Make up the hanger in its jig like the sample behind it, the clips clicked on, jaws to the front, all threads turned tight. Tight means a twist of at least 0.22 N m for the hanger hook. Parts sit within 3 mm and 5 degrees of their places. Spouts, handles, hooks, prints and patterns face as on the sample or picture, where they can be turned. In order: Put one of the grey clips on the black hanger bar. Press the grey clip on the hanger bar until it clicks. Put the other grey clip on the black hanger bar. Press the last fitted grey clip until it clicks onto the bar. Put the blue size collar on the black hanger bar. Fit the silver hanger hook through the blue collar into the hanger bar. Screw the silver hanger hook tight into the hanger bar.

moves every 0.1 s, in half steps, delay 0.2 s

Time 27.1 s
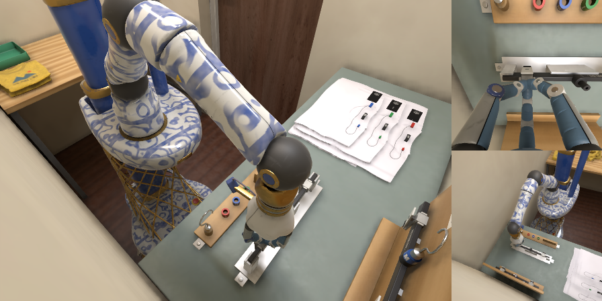C548 R522630299500600500594500533000t500495645i505503645m496503646e465538351

R493474522t500487499i508504498m491505498
R478482553t500478501i519510501m480512501
R467490583i519511503
R462496596i514508504m486509504
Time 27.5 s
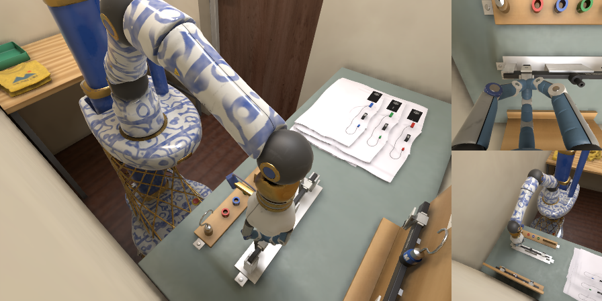C548 R521626301500600500594500533000t500492644i507502644m495503644e464536352

R461504599t500497501i505504501m494503501
R462512596
R469524582m500499500
R476538560t500501500i499500500
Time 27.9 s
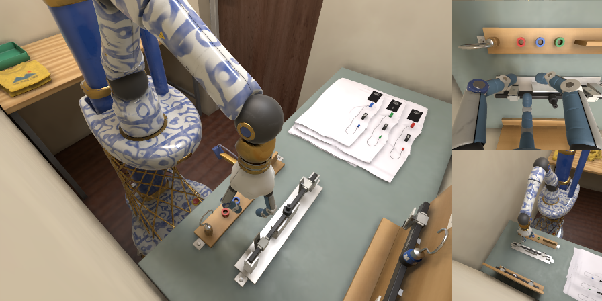C548 R513626319500600499594500533038t500473646i524512647m477514647e457525365

R486542533
R495534513
R499520506502500499500
Rt500501501i499500500m501499500
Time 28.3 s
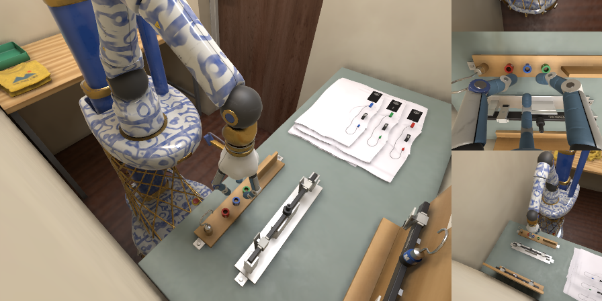C548 R508632332500600499594501533037t500474646i523512646m477513647e454522371

R500502500
hold
hold
R499512498
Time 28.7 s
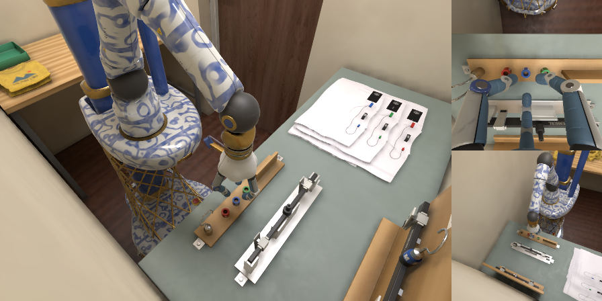C548 R508635333500600500594500533036t500474647i523512646m478513647e455522370

R498528497
R496544498
R497552499
R500544500
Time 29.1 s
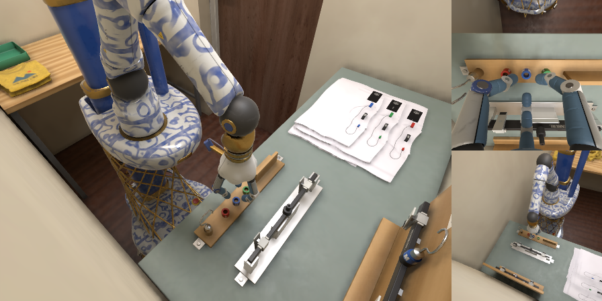C548 R508638332500600500594500533034t500475647i522512646m478512647e456523368

R500530500
R498514501
hold
hold
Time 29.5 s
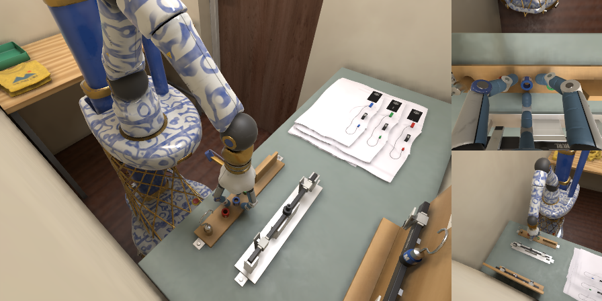C548 R508647332500600500594500533034t500475647i522512646m478512647e459526364

Rt500504500i498499500m503498500
Rt500506500i493496500m505497500
Rt500506500i491495500
Rt500506500i496498500m505497500
Rt500506500i495498500m505497500
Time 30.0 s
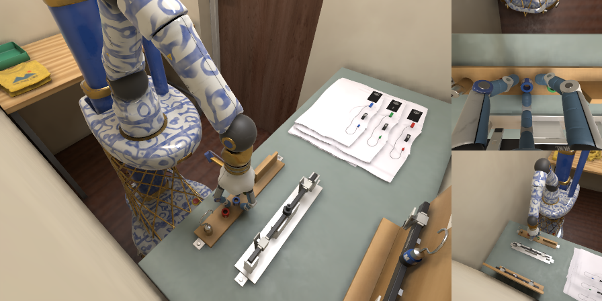C548 R507647332500600500594500533030t500478647i520511646m480511647e459527364

Rt500503499i497499499m504498499
Rt500507496i490495495m509495495
Rt500512494i485491491m515491491
R500498500t500513493i484490490m516491490
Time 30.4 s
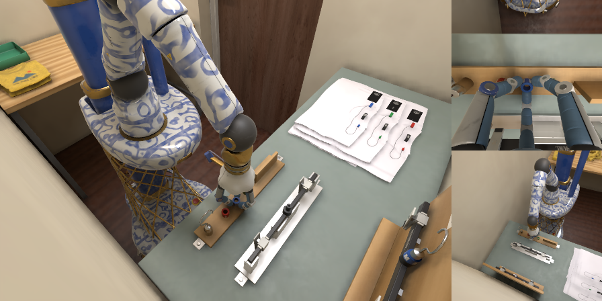C548 R507647332500600500594500533018t500483647i515509647m484509647e459527364

R500486500t500510495i487492493m513492492
R502470499t500508496i490495495m511494494
R502444499
R505424497
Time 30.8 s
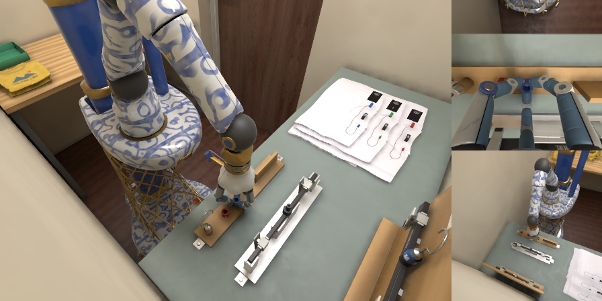C548 R507646332500600500594500533015t500485646i513507645m486508646e459526365

R519412489i489494495m511493494
R540414480t500510496i488493494m513492493
R563434469501498502500t500511495i486492493m515491492
R581458459t500512494i485491491m516491491
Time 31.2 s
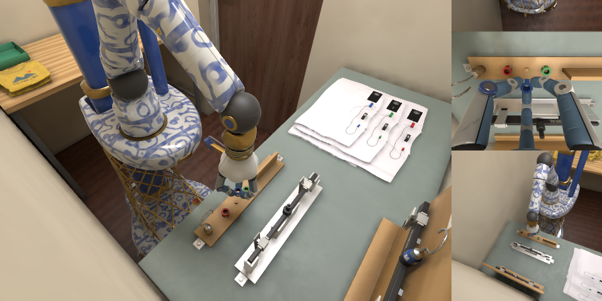C548 R508634332500600500594500533016t500484646i513508646m485508646e454522370

R589482454500498500500i486491492
R589496456500498500500
R573506465500496500500
R557512471
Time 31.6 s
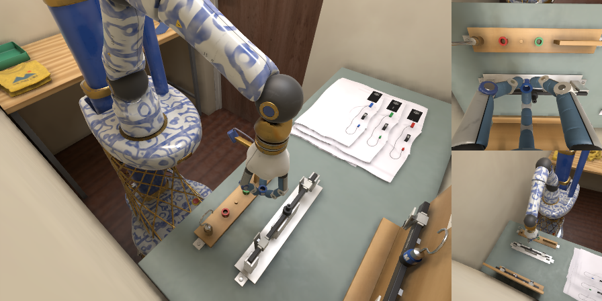C548 R525621324500600500594500534015t500484646i513507646m485508646e461527365

R536514482
R519514489499498498500
R507510495t500510496i488493494m513492493
Rt500508497i491494495m511493495
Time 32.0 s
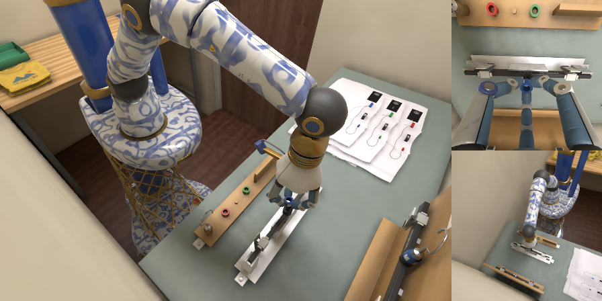C548 R537623318499600501593501536015t500484646i513507646m485508646e471536358

hold
Rt500508496
Rm511494494
R501502504
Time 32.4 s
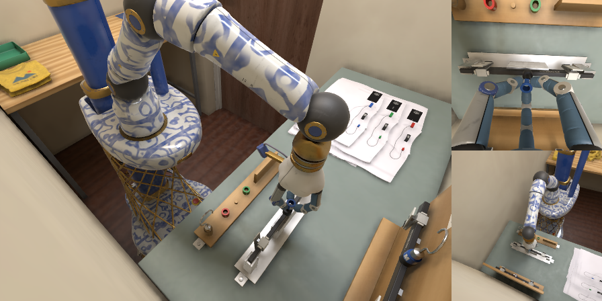C548 R538625318500600500593500537016t500484647i513507646m485508646e472537358

R500506507
R499508506
R498510501
R500512500
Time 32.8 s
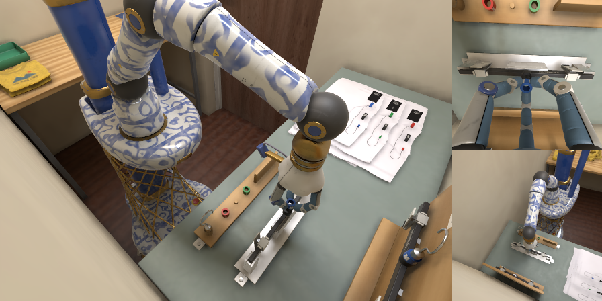C548 R538625318500600500593500537016t500484646i513507646m485508646e472537358

R500512500
R500510500
R500510500
R500512500
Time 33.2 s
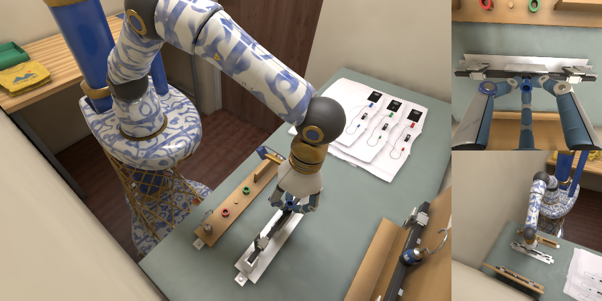C548 R538628319500600500593500537016t500484646i513507646m485508646e472537358

R500512500
hold
hold
hold
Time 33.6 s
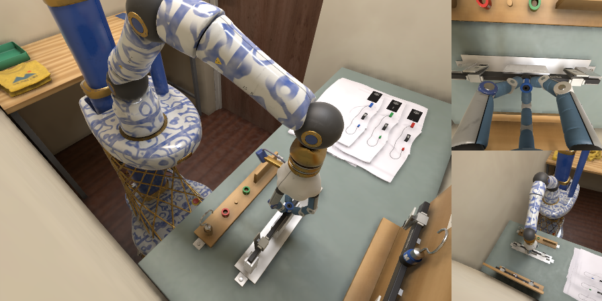C548 R538630319500600500593500537016t500484646i513507646m485508646e472538357

Rt500504498i495497497m505497497
Rt500501500i499500500m501500500
Rt500499500i501500500m499500500
Rt500498500i501501500m499501500
Rt500498500i502501500m498501500
Rt500497500i503501500m498501500
Rt500492500i508505500m493504500
Rt500487500i513507500m489507500
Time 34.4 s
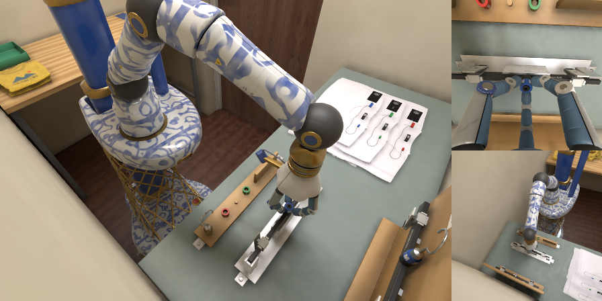C548 R538630319500600500593500537021t500481647i515508646m483509646e472538357

Rt500486500i513508500m488508500
hold
hold
hold
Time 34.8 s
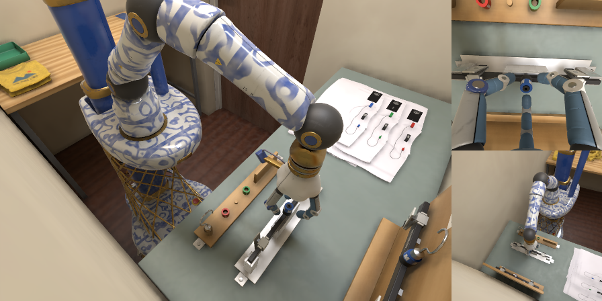C548 R538630319500600500593500537047t500468647i527515646m473516647e472538357

Ri501501500
hold
R500492500
R500478500
R486462497500496500500
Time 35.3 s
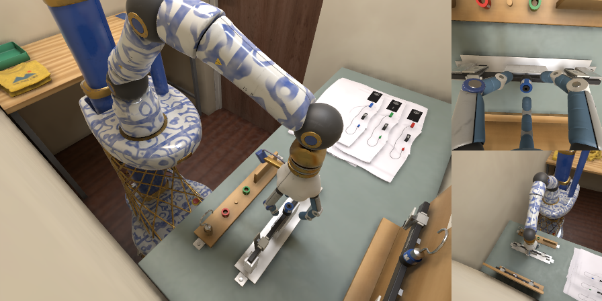C548 R538630319500600500593500537054t500465647i530517646m470518647e472538357

R463448496500492500500
R435454493500488500500
R411474490500486500500
R396492489500486500500
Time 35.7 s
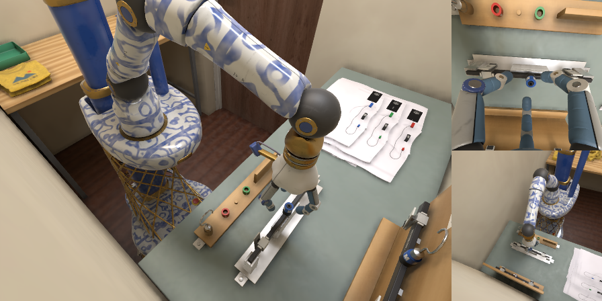C548 R533622318500600500592500540054t500465647i530518646m470518647e469534359

R390500488501486502500
R390502488501486502500
R396502489501486502500
R408500490501486502500
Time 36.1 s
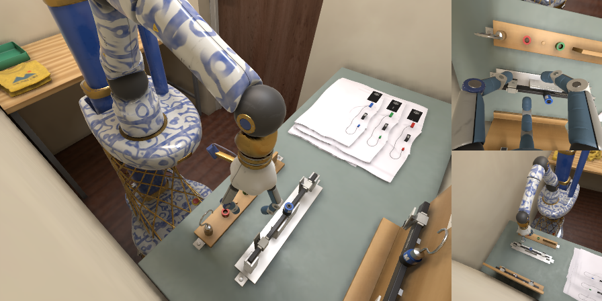C548 R511620315500600500587500550054t500465647i530518646m470518647e456526363

R423500490500486500500
R442500493500486500500
R461500495499486503500
R479500497499490503500
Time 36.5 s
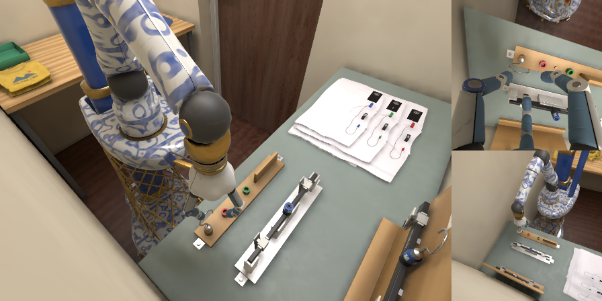C548 R493620313501600500581499558054t500465647i530518646m470518647e446521367

R493500500
R498498501500498500500
hold
hold
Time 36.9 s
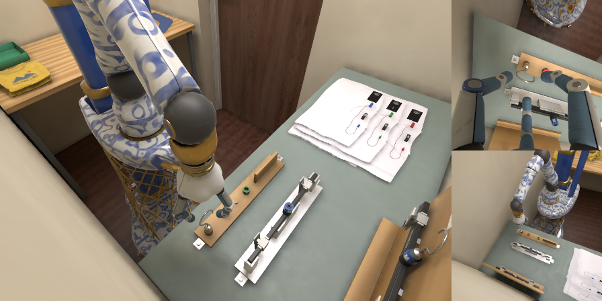C548 R489620312500600499578500563054t500465647i530518646m470518647e443520368

R501514497
R501532494
R501556494
R499574496
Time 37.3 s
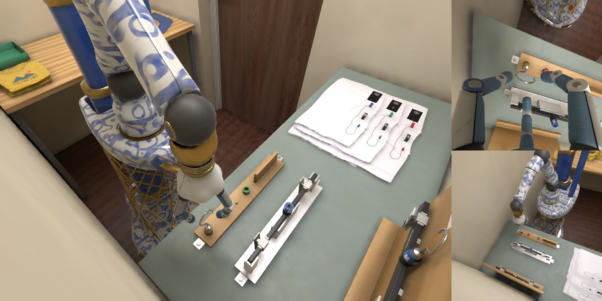C548 R489622312500600500577500563054t500465647i530518646m470518647e444520368

R499578498
R502566499500500500500
R501546502
R500528500500500500500
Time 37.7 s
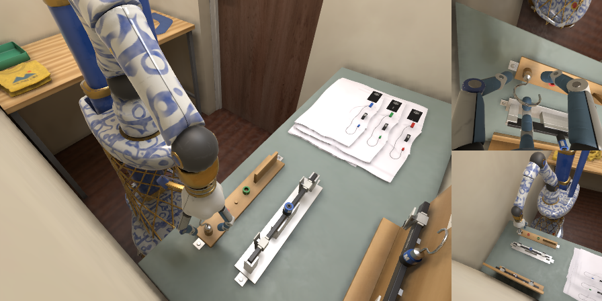C548 R490637311500600500577500563054t500465647i530518646m470518647e447524361

R498512501
R500504500
R500500500
hold
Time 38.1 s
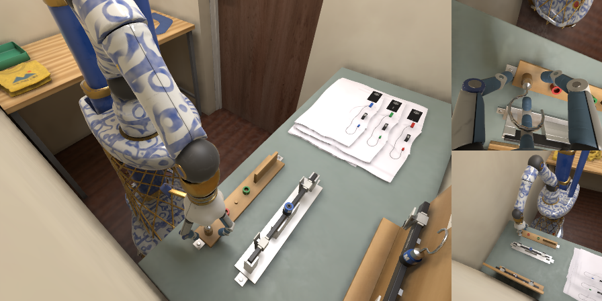C548 R490642311500600500577500563054t500465647i530518646m470518647e448527357

Rt500503500i498499500m502499500
Rt500509500i493496500m507496500
Rt500512500i490494500m510494500
Rt500512500i490494500m510494500
Rt500512500i490494500m511494500
Rt500512500i490494500m511494500
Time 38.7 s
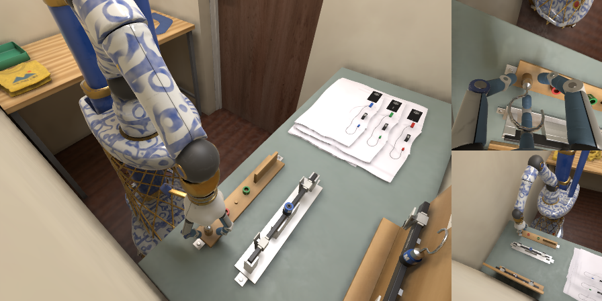C548 R490642311500600500577500563038t500474647i524514646m476514647e448527357

Rt500506500i490494500m510494500
Rt500506500i496497500m505497500
Ri495497500m504497500
Rt500505497i494497496m506497496
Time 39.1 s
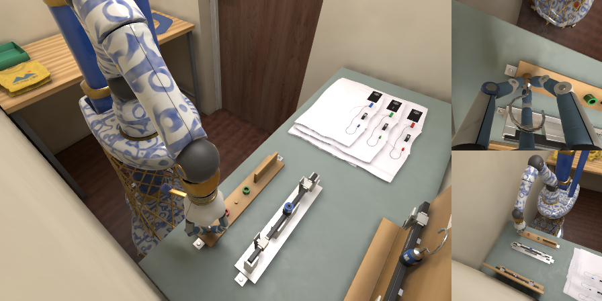C548 R490642311500600500577500563014t500486647i513508647m487508647e448527357

Rt500509494i488494492m513493492
Rt500513492i484491489m517490488
R500498500m516491490
R500488500t500512494
R500474500
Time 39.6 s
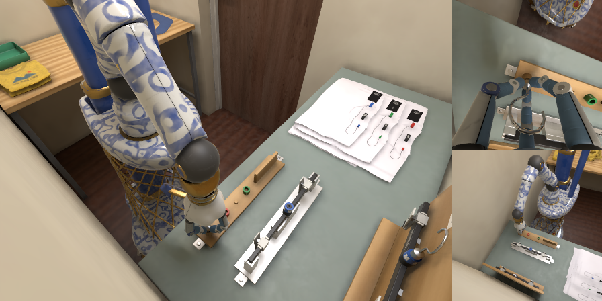C548 R490642311500600500577500563010t500488646i512507646m488507646e448527357

R500454500i484492491
R504436499500496500500
R520424501500474500500
R537422504500450500500
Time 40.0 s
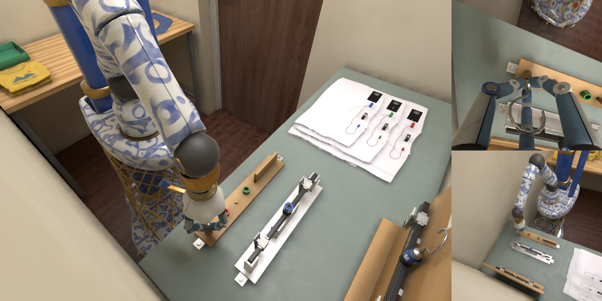C548 R490637311500600500577500563010t500488646i512507646m488507646e447525360

R561440507503438501500
R579462509503436501500
R592482510500434500500
R594494511500434500500
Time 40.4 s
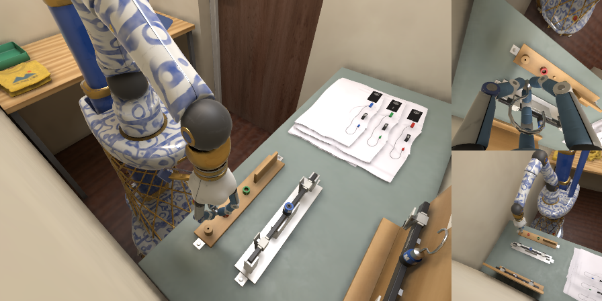C548 R495623312500600500560500580010t500488646i512507646m488507646e446523364

R597500511500436500500
R596502510500436500500
R587500511499436498500
R580502511499434498500
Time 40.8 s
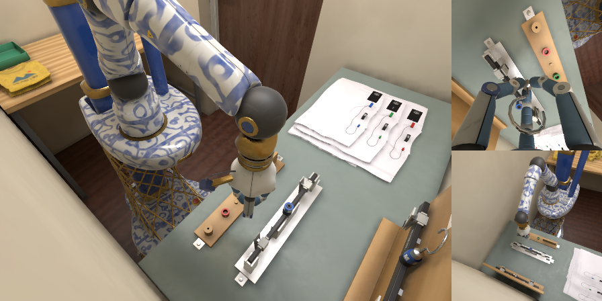C548 R516620315499600500511500599010t500488646i512507646m488507646e454528358

R566504508500436500500
R552506506502436499500
R534508504502436499500
R516510502499440498500
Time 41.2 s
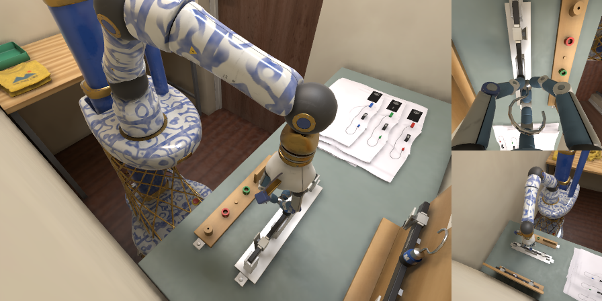C548 R533620317499600500465500594010t500488646i512507646m488507646e463536352

R507508500499462498500
hold
hold
hold
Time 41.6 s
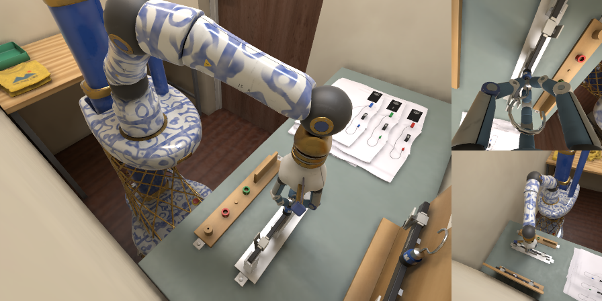C548 R538622318500600500431500573010t500488646i512507646m488507646e465540349

R498500501
R497502502i484493491m516492490
R498504504
R499506503
R500508500
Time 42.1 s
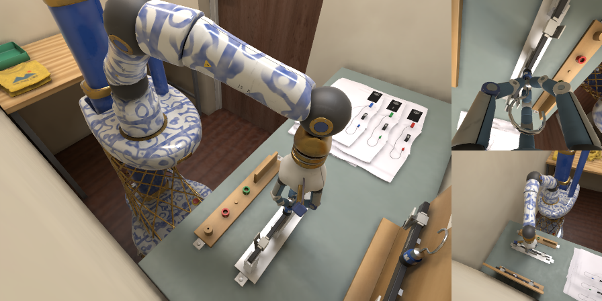C548 R538622318500600500431500572010t500488646i512507646m489507646e465540349

R500510500
R498510501
R498512501
R499510498
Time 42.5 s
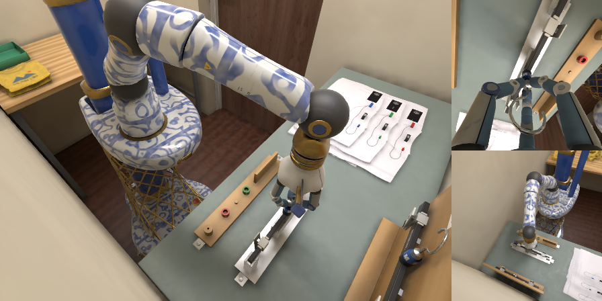C548 R538624318500600500431500572010t500488646i512507646m488507646e465540349

R500506500
hold
hold
hold
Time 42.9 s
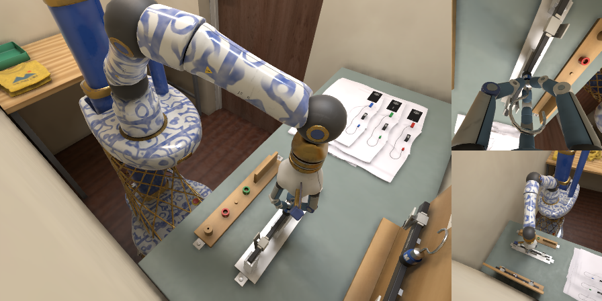C548 R538626318500600500431500572010t500488646i512507646m488507646e466540349

hold
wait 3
R500498500500512500500
R500500500500534500500
R500500500500564500500
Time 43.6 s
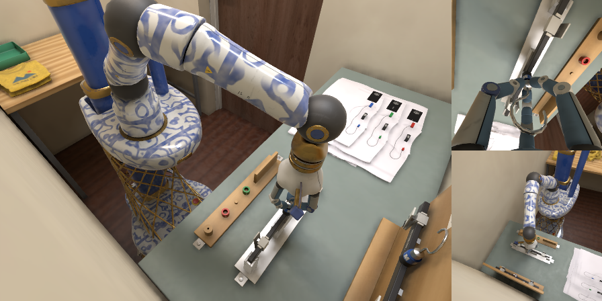C548 R538626318500600500431500573010t500488646i512507646m489507646e465540349

R497502499500590500500
R497500499500606500500
R498502501498612501500
R500502500498614501500
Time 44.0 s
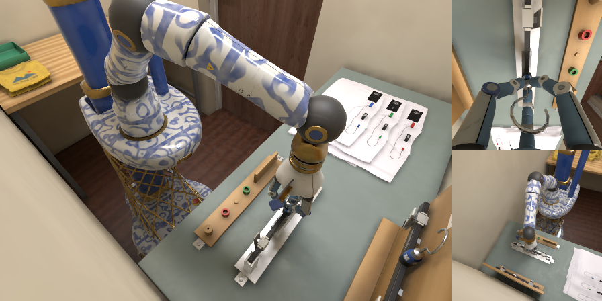C548 R538626318500600500475500597010t500488646i513506646m490508646e467539351

R500502500500614500500
R500502500499612498500t500511495i482494491
R500500500499614498500
R500500500500612500500
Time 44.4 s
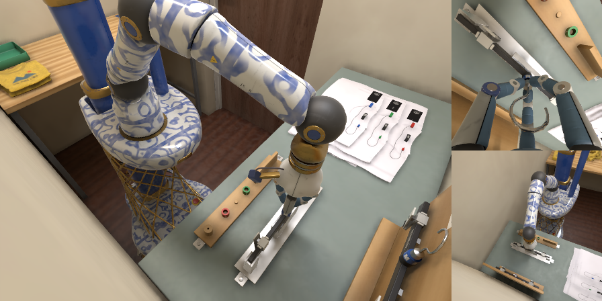C548 R537627318500600501554500584010t500488646i513506646m490508646e470538355

R500502500500612500500i481495490m514490491
R501502502498612501500
R501500502498614501500
R500500500500614500500
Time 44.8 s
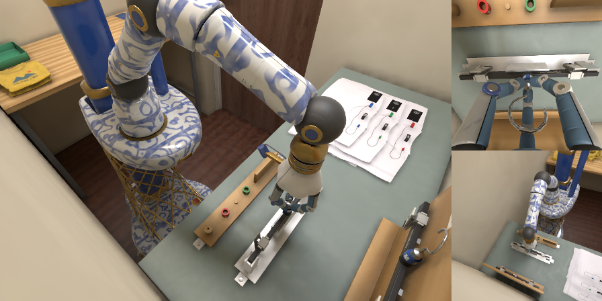C548 R537627318500600500598500520010t500488646i513506646m490508646e473537359

R500502500499612498500
R500500500499612498500
R500500500499612498500
R500502500498612501500t501511494i481495490m514489491
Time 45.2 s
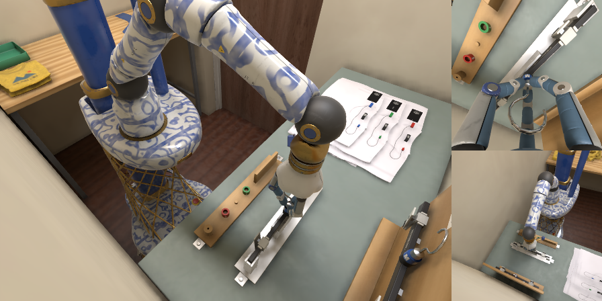C548 R538627318500600500581500442010t500488646i513507646m490508646e476536363

R500500500498612501500
R499500498499612498500
R499502498499612498500
R499502498500612500500
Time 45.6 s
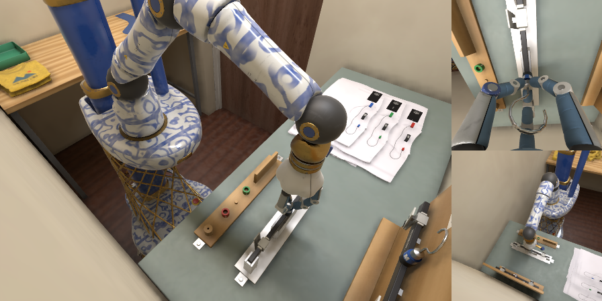C548 R538627318500600500514500401010t500489646i512507646m489508646e479537367

R499502498498614501500
R497502499498612501500
R497502499498614501500
R498502497499612498500
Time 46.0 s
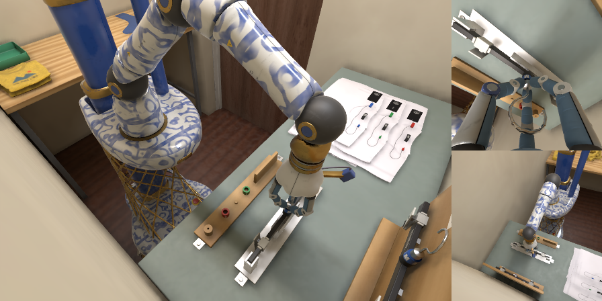C548 R538627318500600500438500422010t500488646i512507646m489507646e482537371

R498502497499612498500
R496502498498612501500
R497502499498614501500
R499502498500588500500
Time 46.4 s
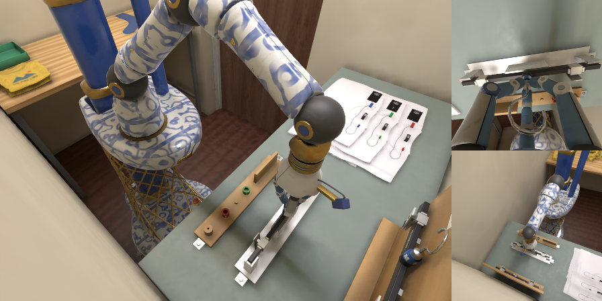C548 R538627318500600500400500492010t500488646i512507646m489507646e485538375

R497500499500544500500
hold
hold
R499502498t501509496i487496493m512493493
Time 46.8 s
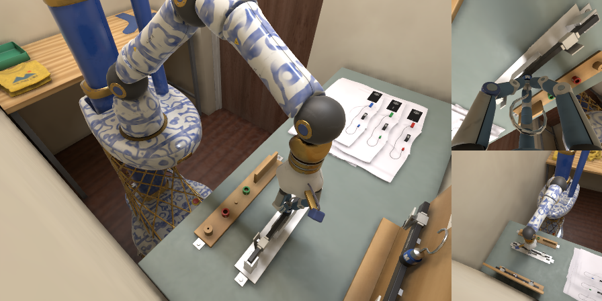C548 R538627318500600500409500541010t500488646i512507646m488507646e488540378

R499502498500496500500t500503499i495499498m504497498
R499500498498474501500t500499500i501500500m499500500
R499500498498446501500t500499500i501501500m499500500
R499500498501422502500t500498500i502501500m499501500
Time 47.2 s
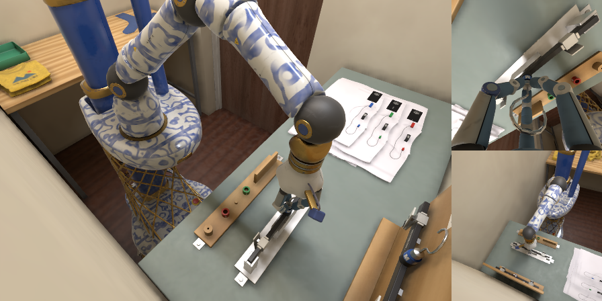C548 R538627318500600500408500538011t500488646i512508646m487507646e488540378

R500498500501408502500t500498500i502501500m499502500
R500496500500398500500t500498499
R501496502500388500500m500501499
R500498500501386502500
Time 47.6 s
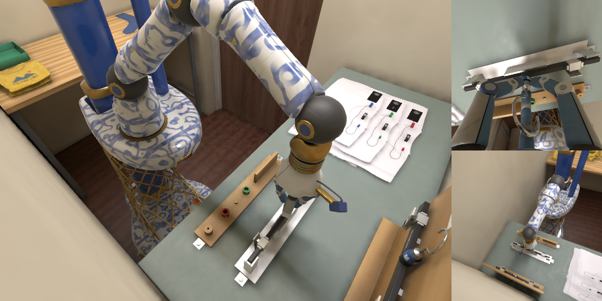C548 R538627318500600500402500481016t500485646i514509646m485508647e486539376

R500498500501384502500t500499501
R498498501501384502500t500499501
R498496501503384501500
R500496500503384501500t500499500i501500500
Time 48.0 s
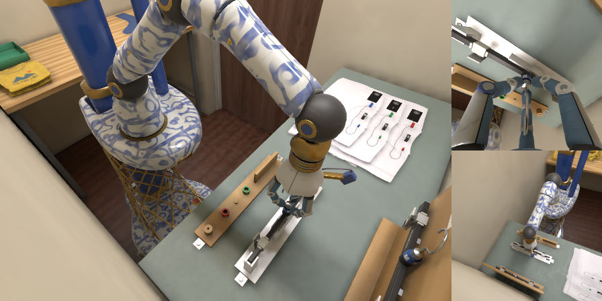C548 R538626318500600499447499415018t500484646i514509646m485509646e482537372

R500498500500384500500t500499500
R498498501500384500500
R498498501501384502500t500499500
R497498499501384502500
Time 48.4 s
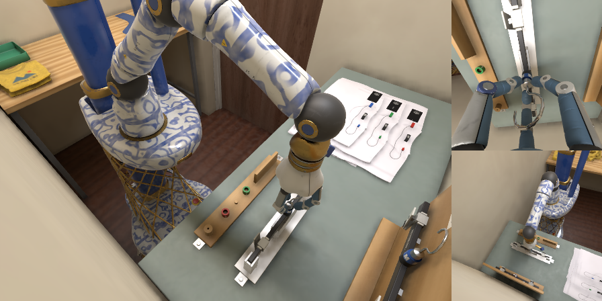C548 R538626318500600499528499404019t500482646i515509646m485509646e478536368

R499498498501384502500
R499496498501384502500
R499498498501384502500
R500498500503384501500
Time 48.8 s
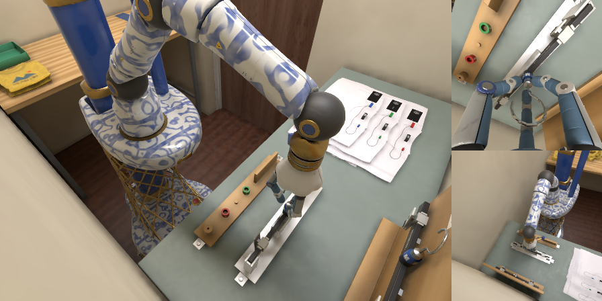C548 R537625318500600500590500456020t500482646i515509646m485509646e475535364

R500498500503384501500
R501498497500384500500
R501498497500384500500
R502496499501382502500
